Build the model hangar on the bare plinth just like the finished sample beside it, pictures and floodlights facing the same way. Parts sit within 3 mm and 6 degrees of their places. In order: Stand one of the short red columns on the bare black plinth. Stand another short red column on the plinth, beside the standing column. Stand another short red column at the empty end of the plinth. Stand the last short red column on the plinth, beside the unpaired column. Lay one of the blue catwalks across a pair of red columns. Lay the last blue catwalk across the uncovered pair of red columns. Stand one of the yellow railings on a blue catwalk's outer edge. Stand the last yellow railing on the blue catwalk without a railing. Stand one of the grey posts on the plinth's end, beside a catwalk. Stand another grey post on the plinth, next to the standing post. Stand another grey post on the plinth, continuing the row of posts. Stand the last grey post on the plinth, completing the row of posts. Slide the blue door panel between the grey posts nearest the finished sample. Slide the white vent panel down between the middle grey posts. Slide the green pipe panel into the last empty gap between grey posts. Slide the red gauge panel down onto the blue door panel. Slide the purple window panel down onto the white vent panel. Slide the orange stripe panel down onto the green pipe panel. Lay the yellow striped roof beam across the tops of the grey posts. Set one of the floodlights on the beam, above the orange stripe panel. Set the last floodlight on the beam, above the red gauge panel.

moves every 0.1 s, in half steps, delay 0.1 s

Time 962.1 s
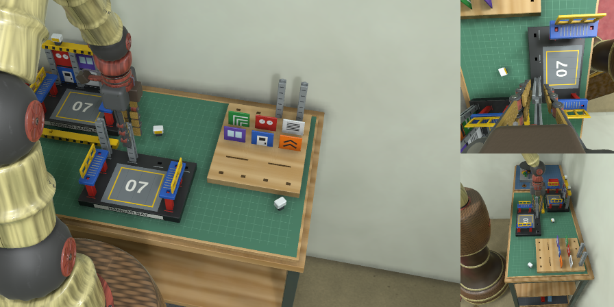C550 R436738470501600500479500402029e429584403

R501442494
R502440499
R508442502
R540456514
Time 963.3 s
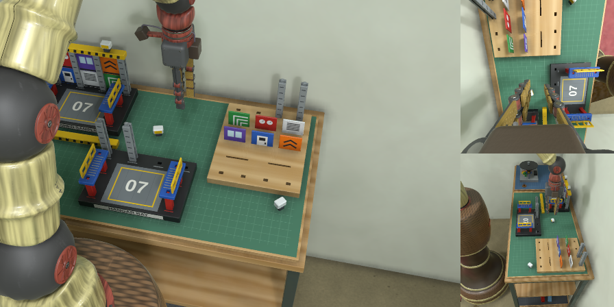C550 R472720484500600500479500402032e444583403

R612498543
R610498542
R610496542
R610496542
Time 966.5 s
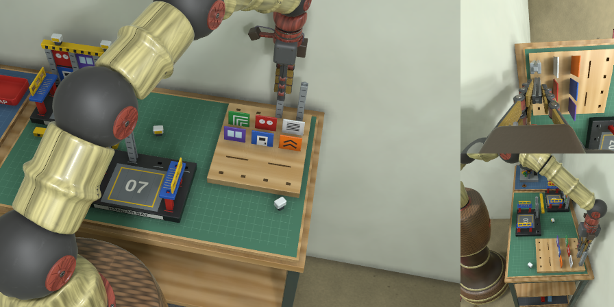C550 R531739508501600500478500402018e478621424

hold
hold
hold
hold
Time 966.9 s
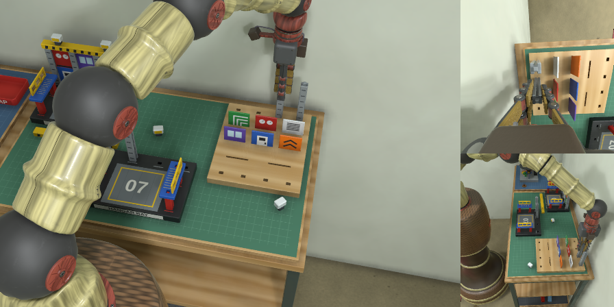C550 R531739508501600500478500402017e478621424

R498480497
R495458496
R489430495
R478418488
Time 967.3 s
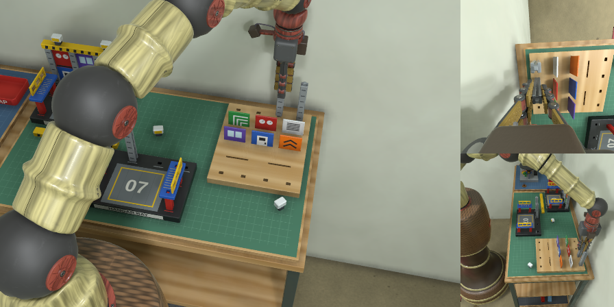C550 R531736508501600500478501402017e477618424

R455418475
R430432460
R409460450
R399484445
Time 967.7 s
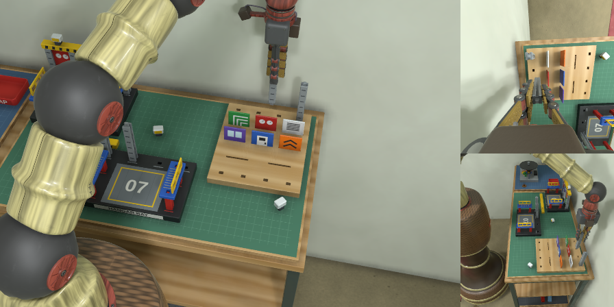C550 R523721504501600501478501402017e470604417

R395502443
R396506444
R395506443
R395506443
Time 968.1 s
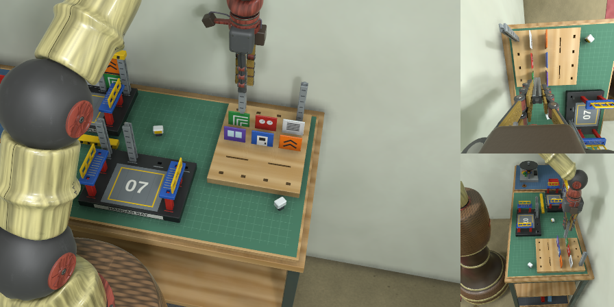C550 R503719493501600501478501402017e459592409

R396504441
R396504441
R395506443498498501500
R396506441
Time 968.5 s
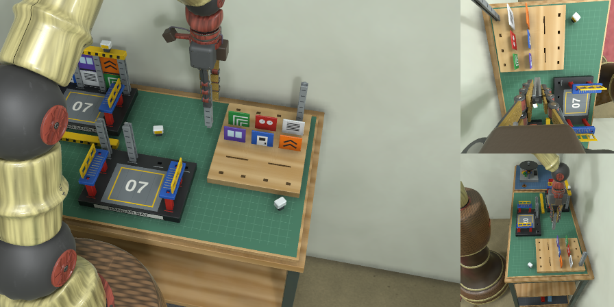C550 R482721482501600501478501402017e448584402

R398508443
R404514446
R422534455
R445550467
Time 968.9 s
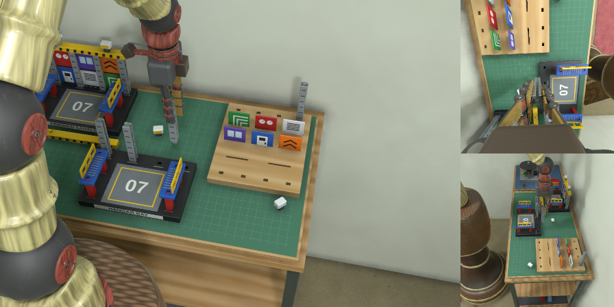C550 R461723471502600501479501402017e438578395

R471552481
R489538491
R499522496
R501512494
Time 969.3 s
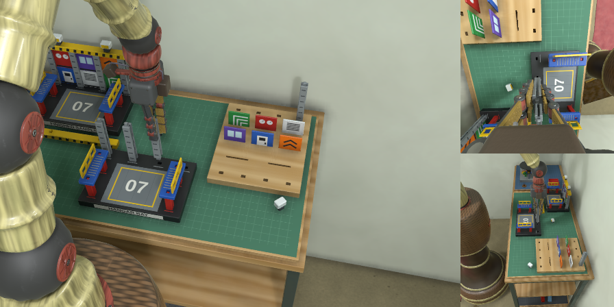C550 R453732467501600500479500402017e436581398

hold
R501500497
hold
hold
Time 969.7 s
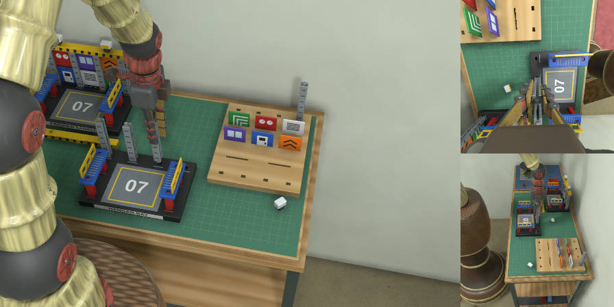C550 R453734467501600500479500402017e436582398

R502504499
R503510501500502500500
R503514498
R503514498
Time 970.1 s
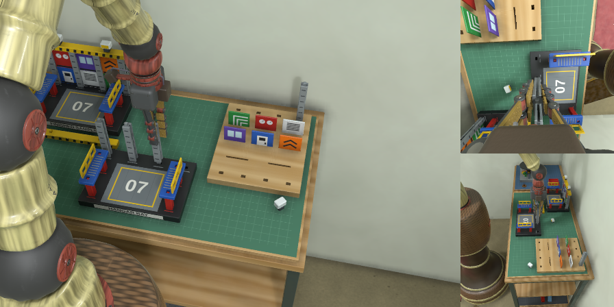C550 R453736467501600500479500402017e437583399

R501516497
R499516496
R501510497
hold
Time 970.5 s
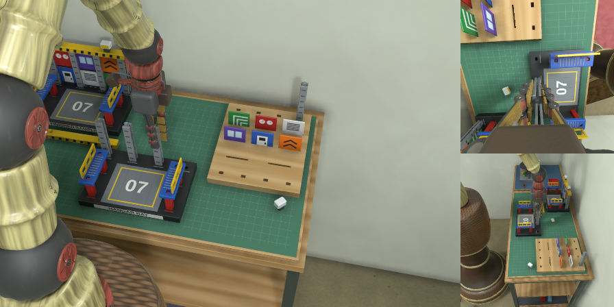C550 R453739467501600500478500402017e437584401

hold
R501502497500500500512
hold
hold
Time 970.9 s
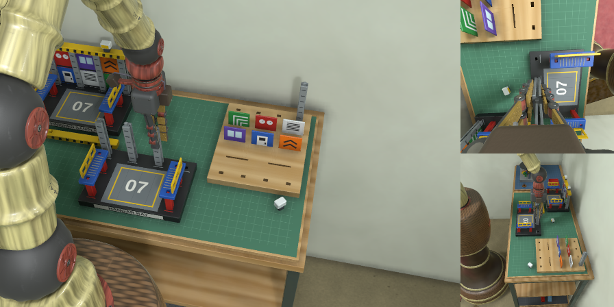C550 R453739467501600499479500402017e437585402

hold
hold
hold
hold
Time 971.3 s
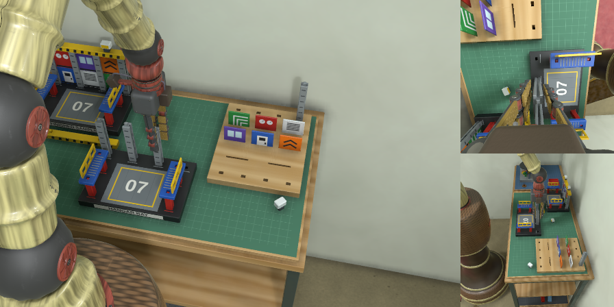C550 R453739467501600499479500402029e437585402

Re508512538
hold
hold
hold
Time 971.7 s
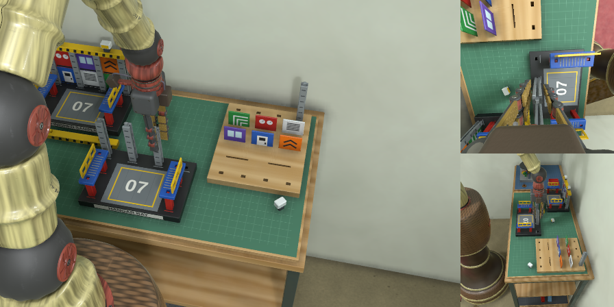C550 R453739467501600500479500402029e437584402

R501480497
R501460497
R501444497
R499442496
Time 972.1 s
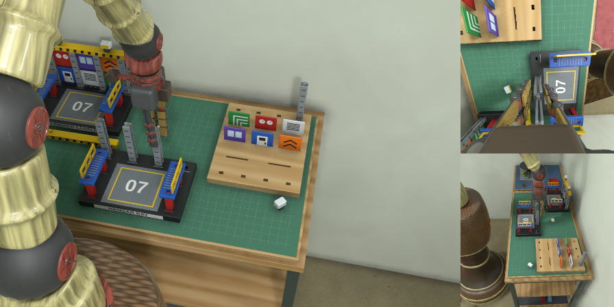C550 R453734467501600500479500402029e437582400

R502442499
R508444502
R538456513
R571472527500500500503
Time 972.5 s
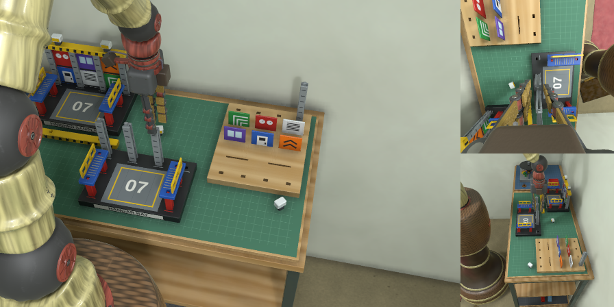C550 R454723467501600500479500402029e436577393

R598488539
R608496544
R610498542
R610496542
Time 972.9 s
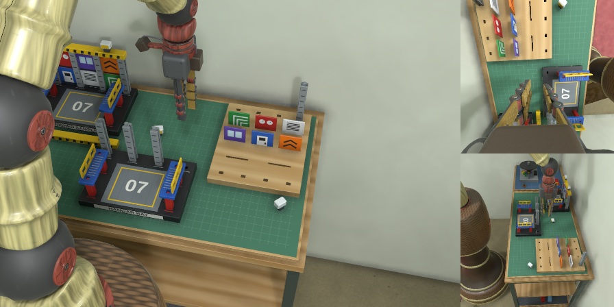C550 R473721475500600499479499402031e443579397

R610494542
R609496541
R607498542
R608498544
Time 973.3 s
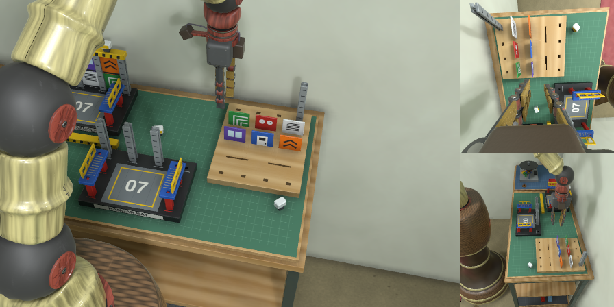C550 R495720484500600499479499402032e454586404

R608496544
R608496544
R605496543502498499500
R605496543
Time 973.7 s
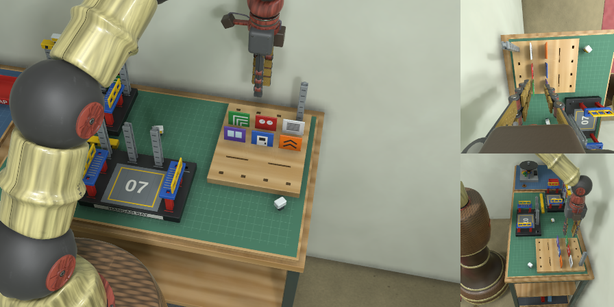C550 R518719494500600499479499402032e466596411

R604496541
R599498540
R579504532
R554510520
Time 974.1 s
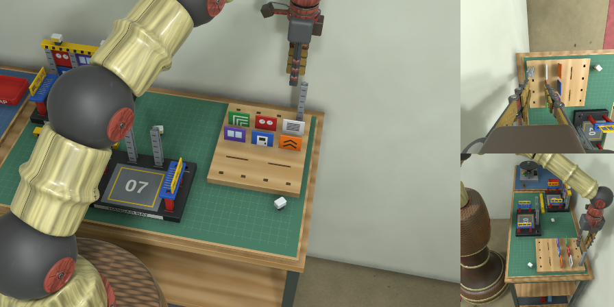C550 R539719503500600499479499402032e478610418

R526512507
R506508501
R496504498
hold
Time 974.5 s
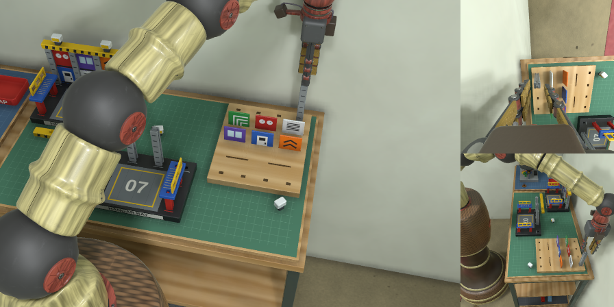C550 R545721505500600499479499402032e483617420

hold
R499520498
R498540497
R495562496
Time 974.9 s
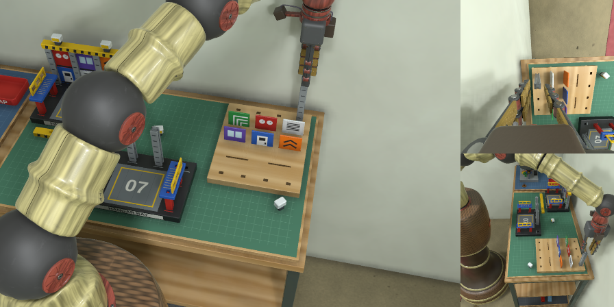C550 R545724505501600500479500402032e483618421

R496566498
R495562496
R498546497
R498522497
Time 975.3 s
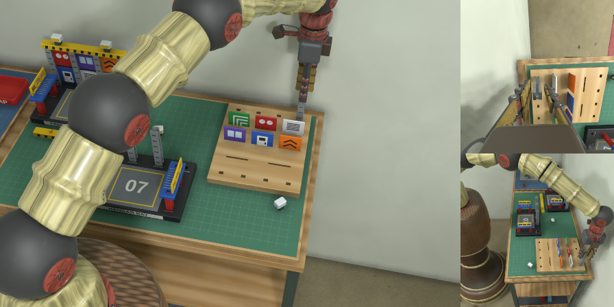C550 R545737505500600499479499402032e484625423

hold
hold
R498496497502500499476
hold
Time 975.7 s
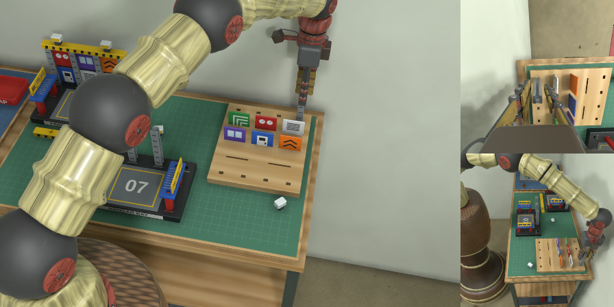C550 R545739505501600500479500402032e485626423

hold
hold
hold
hold
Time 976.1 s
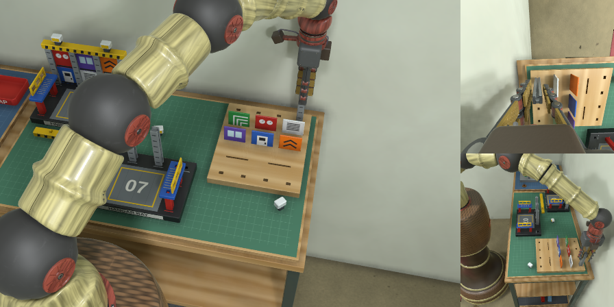C550 R545739505501600500479500402022e485626423

hold
hold
hold
hold
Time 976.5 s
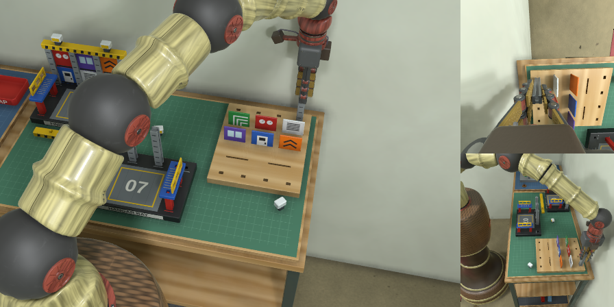C550 R545739505501600500479500402017e485626423

hold
hold
R497480495
R495460496
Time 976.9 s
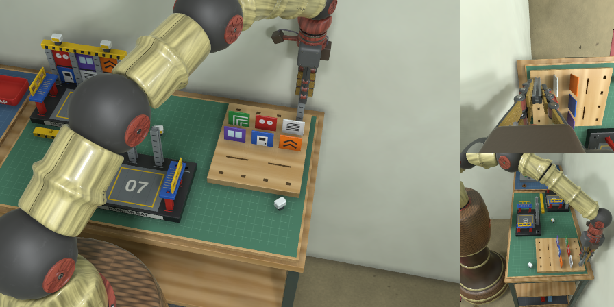C550 R545739505501600500479500402017e485626423

R492430496
R484414491
R468406481
R447412468
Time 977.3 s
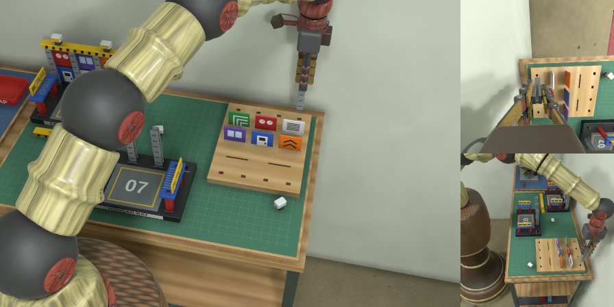C550 R543725504501600500479501402017e482618421

R424436457
R408464448
R399496442
R400512444
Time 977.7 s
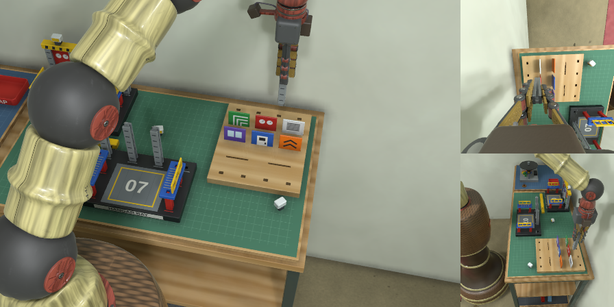C550 R527715495502600501479501402017e473600413

R399522442
R399522442
R399520442
R399520442
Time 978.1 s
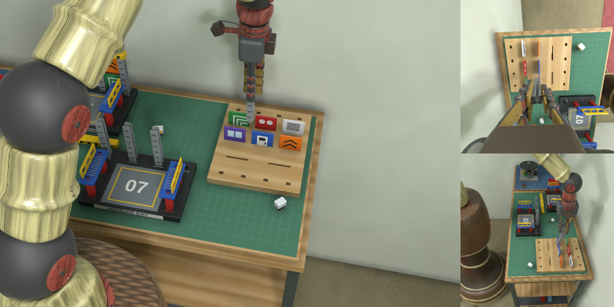C550 R508719484502600501479501402017e462590405

R399522442
R399522442
R399522442
R402522443
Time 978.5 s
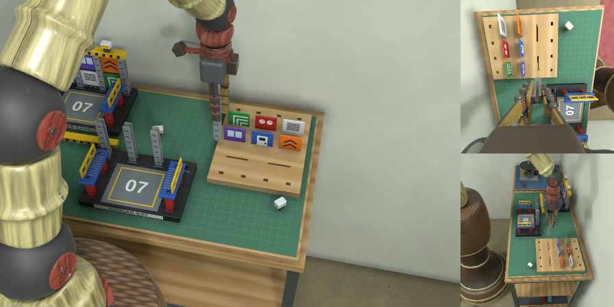C550 R487724473502600501479501402017e452583399

R412528448
R431532457
R458534473
R481530486
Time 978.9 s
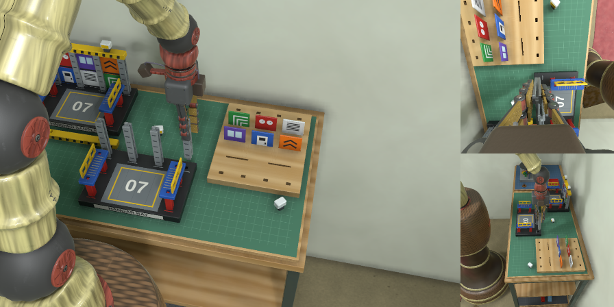C550 R471730464501600500479501402017e445580395

R495522496499500503500
R501514497
R501504497
hold
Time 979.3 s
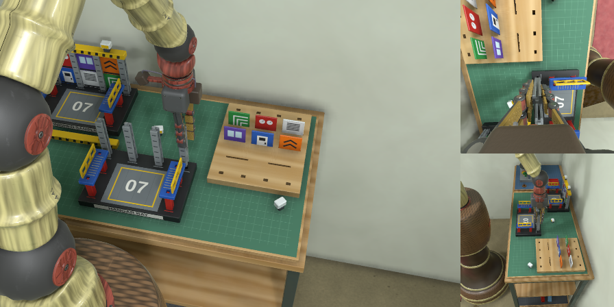C550 R470734463500600500479500402017e445582397

hold
hold
hold
R503504498
R505510497
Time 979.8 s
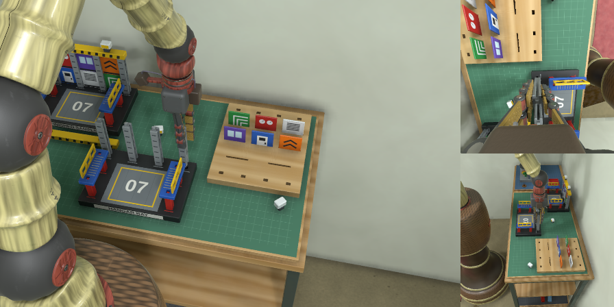C550 R469734463500600500479500402017e445582397

R505514497
R503514498
R501516497
R501516497
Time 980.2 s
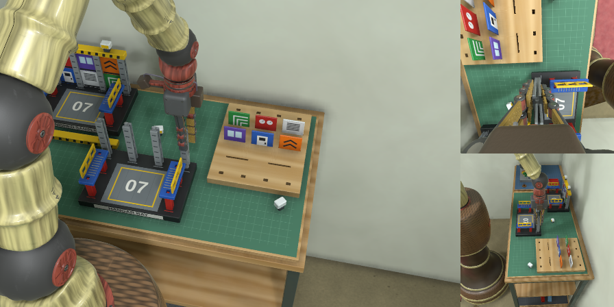C550 R470737463500600500479500402017e446584399

R499510496
hold
hold
R501502497500500500512
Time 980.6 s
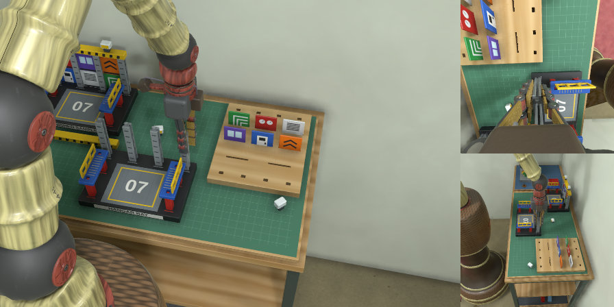C550 R470739463500600500479500402017e446585400

hold
hold
hold
hold
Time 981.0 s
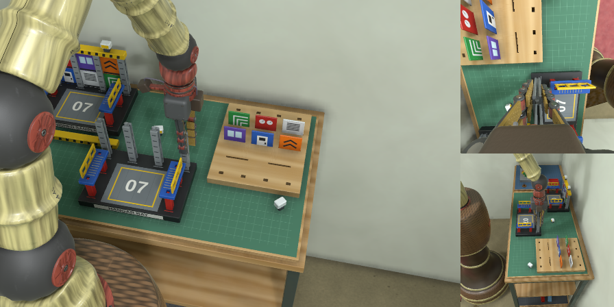C550 R470739463500600500479500402021e446585400

hold
hold
hold
hold
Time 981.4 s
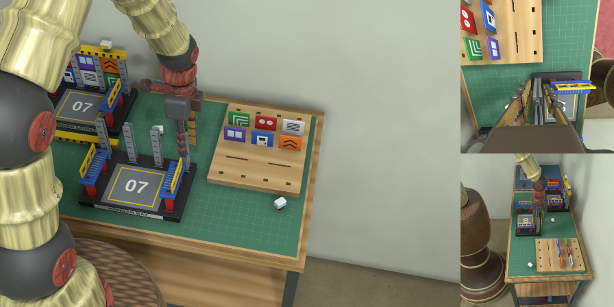C550 R470739463500600500479500402029e446585400

R499480498
R499462498
R499446498
R499446496
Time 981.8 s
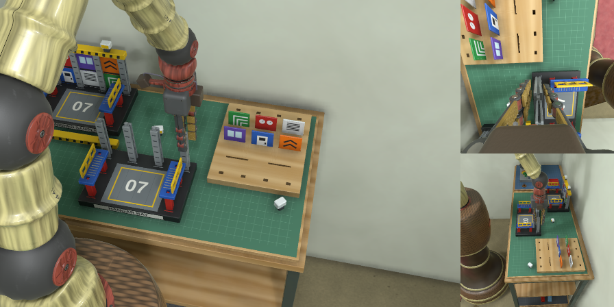C550 R470735463500600500479500402029e445583398

R501444497
R506446501
R524454508
R548468518500500500489
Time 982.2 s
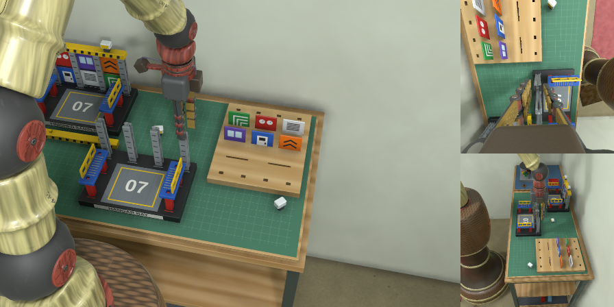C550 R471724463500600500479500402029e443578392

R574500528
R586530532
R595546535
R598546536
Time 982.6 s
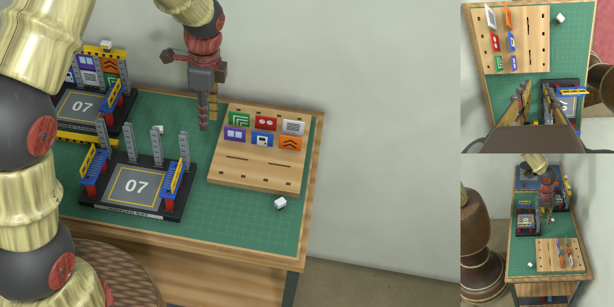C550 R485725469500600500479500402026e449581396

R597546534
R594546534
R591546533
R586544532
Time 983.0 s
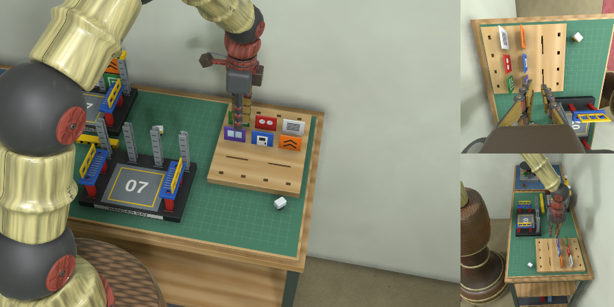C550 R505734477499600500479499402018e462592405

R567540525
R543534515
R519522507
R504512499
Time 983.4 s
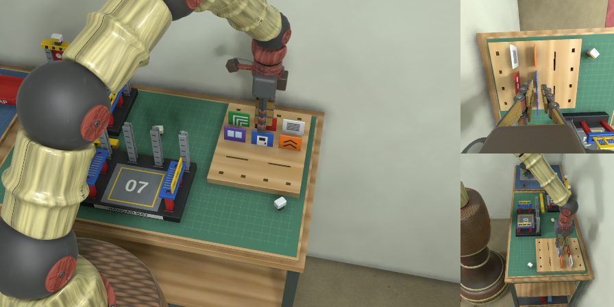C550 R518742482499600500479499402018e471602411

R499506498
hold
hold
hold
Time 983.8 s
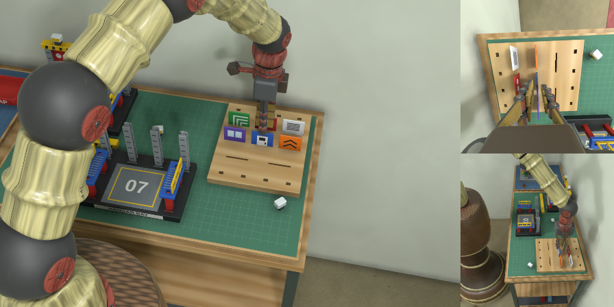C550 R518744482500600500479500402018e472604412

hold
hold
R496498498
R493498497
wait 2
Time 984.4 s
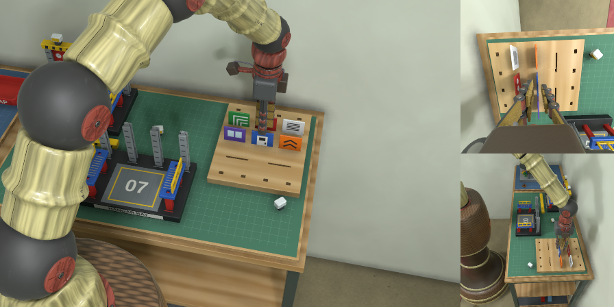C550 R518744482500600500479500402018e472604412

hold
R499514498
R499530498
R498540497
R498536497
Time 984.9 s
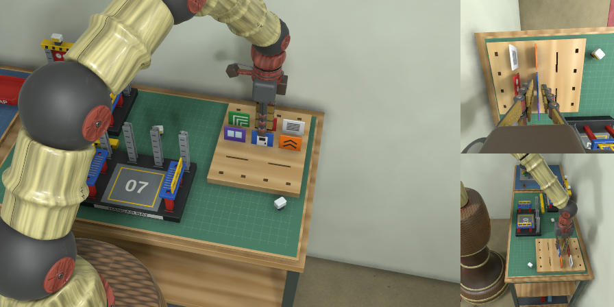C550 R518747482500600500479500402018e472606413

R497522495
hold
R498498497
R498498497500502500482
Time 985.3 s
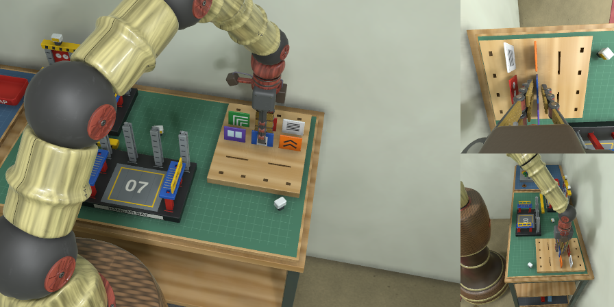C550 R518752482500600500479500402018e473609415

hold
hold
hold
hold
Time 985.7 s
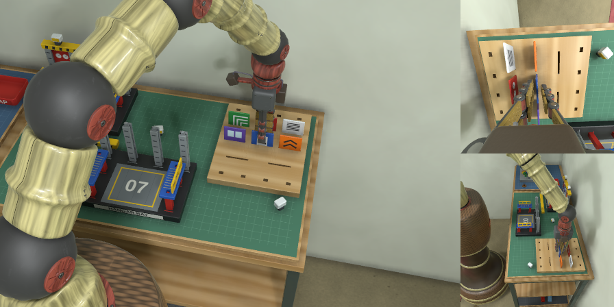C550 R518752482500600500478500402015e473609415

hold
hold
hold
hold
